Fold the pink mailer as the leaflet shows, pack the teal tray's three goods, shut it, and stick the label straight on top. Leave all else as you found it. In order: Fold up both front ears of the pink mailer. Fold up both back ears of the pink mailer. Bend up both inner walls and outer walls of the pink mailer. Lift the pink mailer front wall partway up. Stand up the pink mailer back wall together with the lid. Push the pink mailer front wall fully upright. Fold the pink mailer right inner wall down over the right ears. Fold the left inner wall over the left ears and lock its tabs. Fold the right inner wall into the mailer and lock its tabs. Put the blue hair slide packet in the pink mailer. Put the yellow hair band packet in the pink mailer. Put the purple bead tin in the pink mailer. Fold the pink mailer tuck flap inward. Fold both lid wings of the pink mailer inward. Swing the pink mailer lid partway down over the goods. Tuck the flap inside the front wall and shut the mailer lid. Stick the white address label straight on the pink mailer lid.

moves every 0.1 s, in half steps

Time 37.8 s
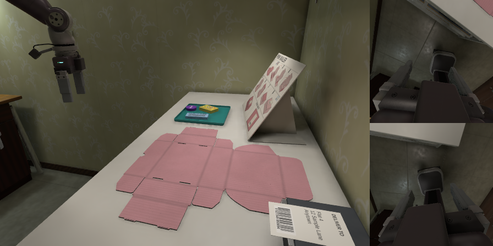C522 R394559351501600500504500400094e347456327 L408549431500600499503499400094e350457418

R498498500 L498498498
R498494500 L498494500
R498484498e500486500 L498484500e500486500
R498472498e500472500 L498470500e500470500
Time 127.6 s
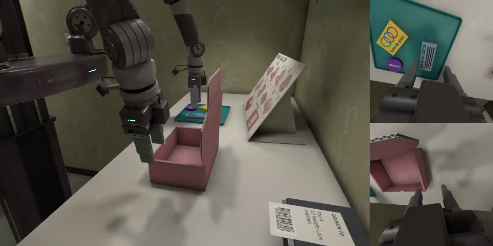C522 R482561360507597525473526407050e445445357 L511575487499600499477499403066e477457482

L501516524
L500508502
hold
hold
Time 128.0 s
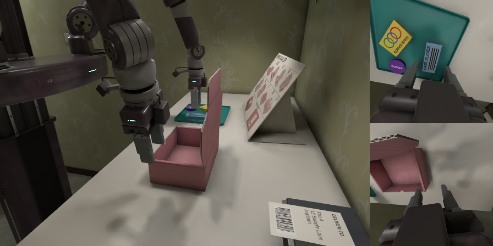C522 R482561360507597525473525407050e445445357 L511577491500600500477500403066e477459484

hold
hold
hold
hold
L500498498
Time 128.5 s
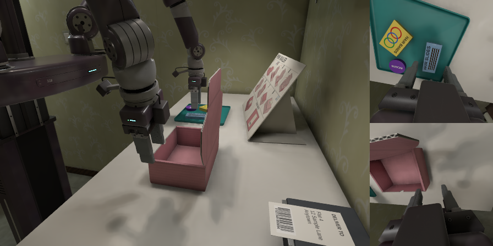C522 R482561360507597525473525407050e445445357 L511577491500600500477500403066e477459484

hold
hold
hold
L500536500500500500497
L502572500
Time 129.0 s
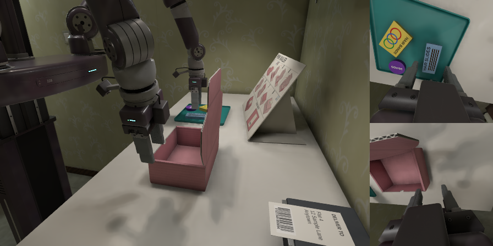C522 R482561360507597525473525407050e445445357 L511578491500600500477500403066e478461484

L500566500
L500534500500502498500
L498512500
hold
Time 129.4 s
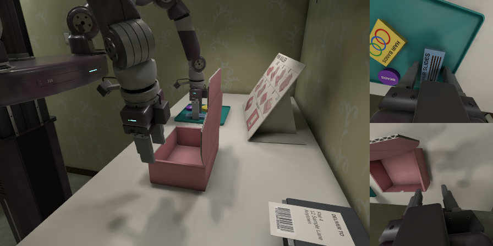C522 R483561360507597525473525407050e445445357 L512589491500600500476500403063e481469485

hold
L498498500500500500497
R498500500
L498498500500500500497
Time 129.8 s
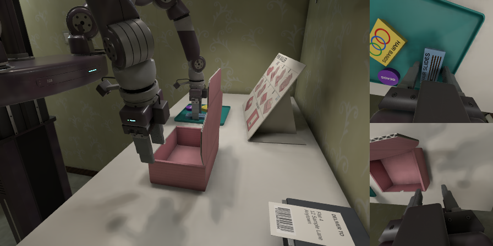C522 R482561360507597525473525407050e445445357 L512589491500600500476500403060e481469485

hold
L496498498502500500497
hold
L498498500500500500497
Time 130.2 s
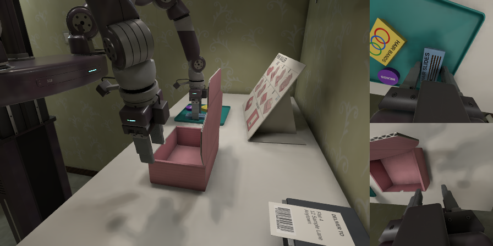C522 R482561360507597525473525407050e445445357 L512590491500600501476501403054e481469484

hold
L498498500500500500497
hold
L498498498500500500497
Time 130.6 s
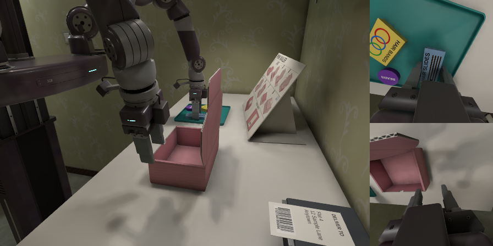C522 R482561360507597525473525407050e445445357 L512590491500600501476501403048e481469484

hold
L498496500500500498497
hold
L498496500500500500497
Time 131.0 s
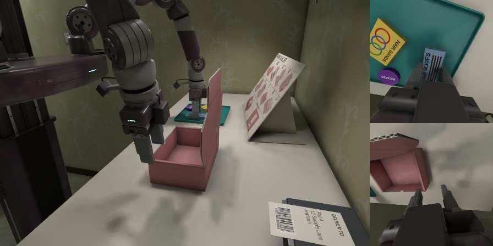C522 R482561360507597525473525407050e445445357 L512589491500600501476501403044e481469484

L498484500
L500468500
L498444498500500500497
L496430498
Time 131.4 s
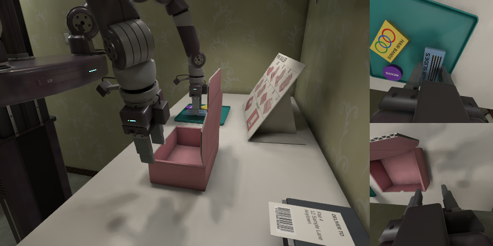C522 R482561360507597525473525407050e445445357 L512583491500600501476501403044e480464484

L498448498
L498478500
hold
hold
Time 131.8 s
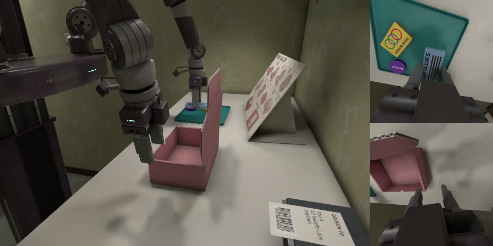C522 R482561360507597525473525407050e445446357 L512577491500600501476501403044e477459483

hold
L498474462
L495452424
L494458398500502500500
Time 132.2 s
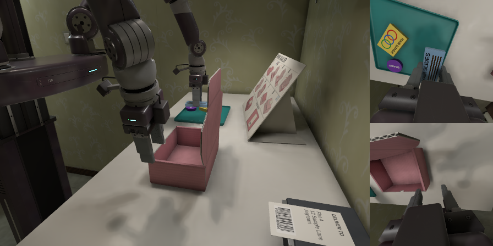C522 R482561360507597524473525407050e445445357 L512574486500600501476501403044e476455478

L494478390
L497488386
L495492386498502500500
L494492388
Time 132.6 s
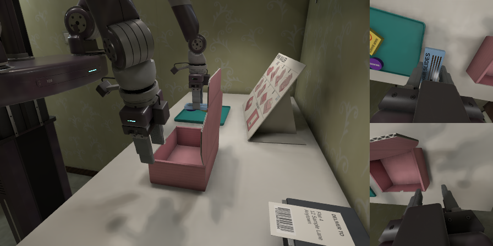C522 R482561360507597525473525407050e445446357 L511569460500600501475501403044e475452463

L495490386
L491492386498502500500
L484496387
L480498387498502500500
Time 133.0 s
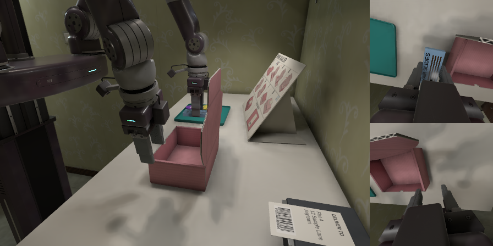C522 R482561360507597525473525407050e445445357 L509568436500600501474501404044e473452449

L476500387
L474500387498502500500
L476502397
L483500435
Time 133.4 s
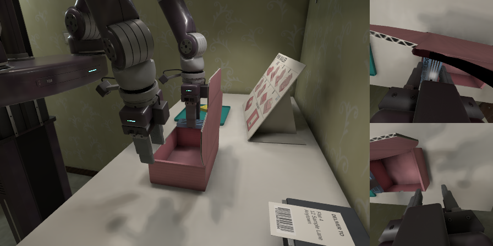C522 R482561359507597525473525407050e445445357 L504568413500600501472501404044e469455435

L491500476
hold
hold
hold
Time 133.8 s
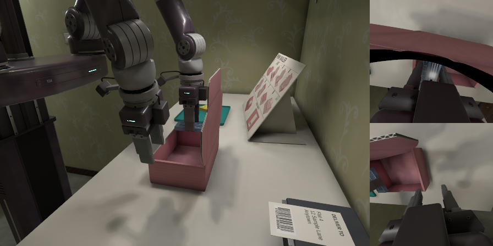C522 R482561360507597525473526407050e445445357 L503568410500600500472500404044e468456433

hold
L500536502
L500574502
L498592502
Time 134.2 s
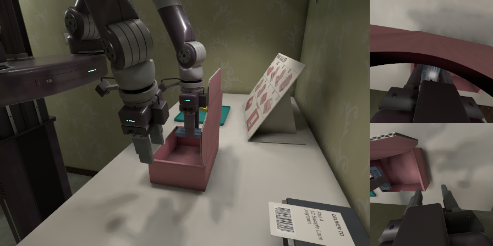C522 R482561359507597525473526407050e445445357 L503574410500600501472500404044e470462432

L498586502
L496564502
L496536502
L498514502
